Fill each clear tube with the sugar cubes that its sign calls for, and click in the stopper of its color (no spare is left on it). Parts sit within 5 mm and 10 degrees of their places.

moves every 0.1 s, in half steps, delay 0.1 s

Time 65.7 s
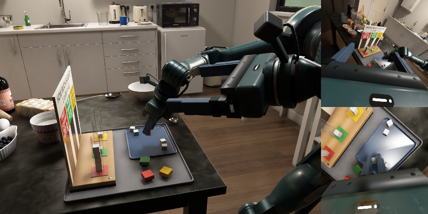C524 R488597424461590518539499592015e545556480 L511537353420523555552480583110e588582286

R430434515498466500500
R422442516500466500500
R418452517500466502500
R416460517500466502500
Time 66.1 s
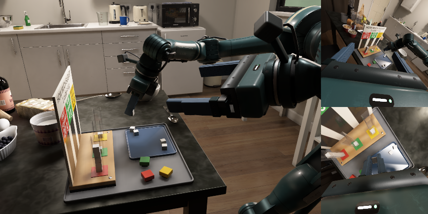C524 R473583427458591506514499599015e543547481 L511538353420523555552480583110e588582286

R412472517500466500500
R412484517500466500500
R428500512500472502500
R451512507500480502500
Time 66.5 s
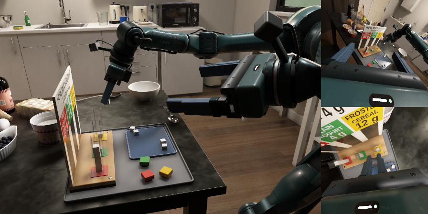C524 R456576430458591496492500600015e539541473 L512538353420523555552480583110e588582286

R474514503500488502500
R490508501
R498504500
hold
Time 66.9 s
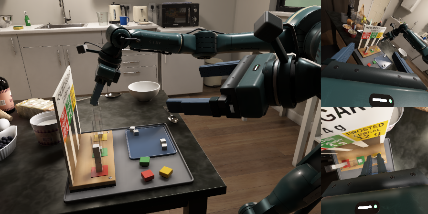C524 R447578432458590490478501598015e537540469 L511538353420523555552480583110e588582286

hold
hold
R500510500502500500500
R502520500
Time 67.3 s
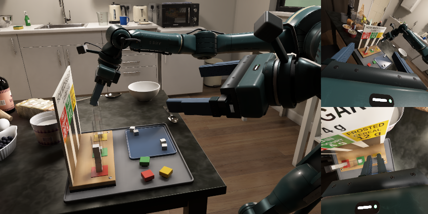C524 R447578432458590491478500598015e537541469 L511537353420523555552480583110e588582286

R502520498
R500512500
hold
R500502498500500500508
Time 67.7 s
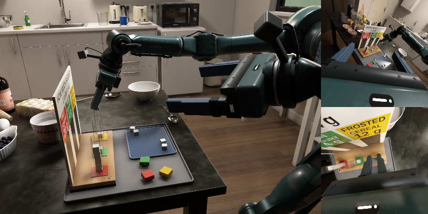C524 R447582432458590491478499598015e538542469 L511538353420523555552480583110e588582286

hold
hold
hold
R502498500
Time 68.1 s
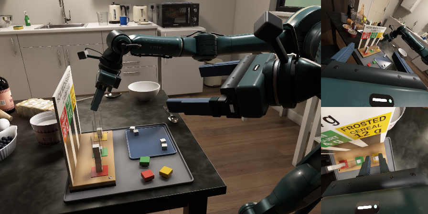C524 R447582432458590491478499598023e538542469 L511538353420523555552480583110e588582286

R512492501500496500500
R526484503500488500500
R542482502500476500500
R552486502500468498500
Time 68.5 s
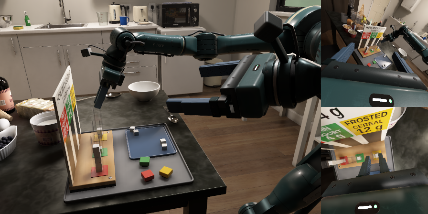C524 R450580432458590490474499597023e539543472 L511538353420523555552480583110e588582286

R558496500500466498500
R561502496500464500500
R561508494500462500500
R561512494500464498500
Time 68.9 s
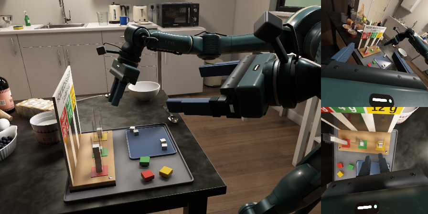C524 R464579432463590478448499585023e544545484 L511538353420523555552480583110e588582286

R559516494500464498500
R557518494500464498500
R557522494500464498500
R557524492500464500500
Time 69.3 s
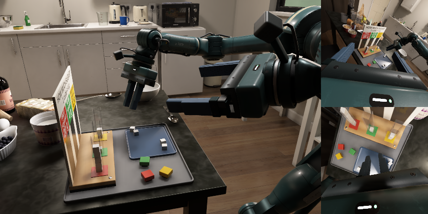C524 R477583430471591470426499568023e550548492 L511538353420523555552480583110e588582286

R555528490500464500500
R553530490500464498500
R551534489500464498500
R548536487500464498500
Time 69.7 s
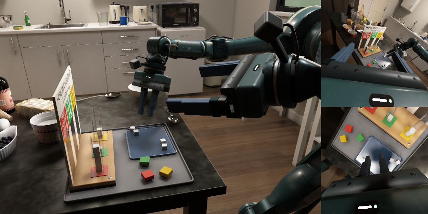C524 R488588429480591464412500548023e555551498 L511538353420523555552480583110e588582286

R544540487500464498500
R542544484500464500500
R536548482500464500500
R528548481500466498500
